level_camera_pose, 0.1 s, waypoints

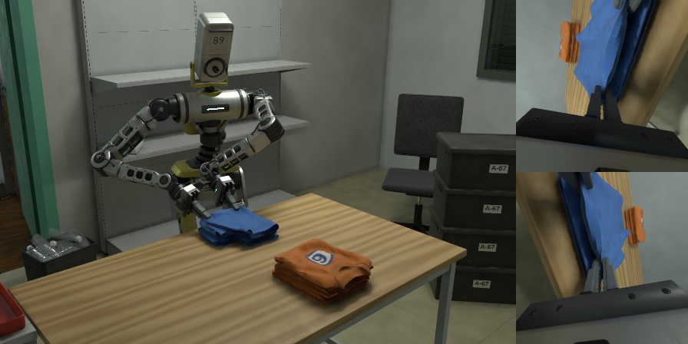R -183 723 1737, 72 46 -52, 29 -88 -37, 6. L -83 723 1817, 51 47 -72, -30 88 37, 6. Base. Camera 778, 0 30 95, 100 0 0
R454681684572546448529412463006 L479681704551547428470588537006 B500500500

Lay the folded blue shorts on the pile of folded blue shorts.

R454680684571547448530412463023 L479680704551547428470588537023
